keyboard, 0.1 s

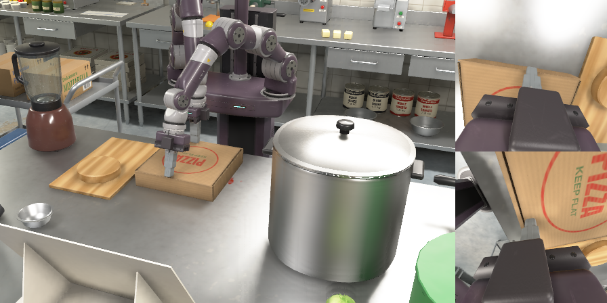R -106 748 1589, -3 100 -8, -36 -8 -93, 0. L -171 749 1348, -12 95 -29, -93 -1 36, 0. Base. Camera 1681, 0 45 89, 100 -1 0

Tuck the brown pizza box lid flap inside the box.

R> f1
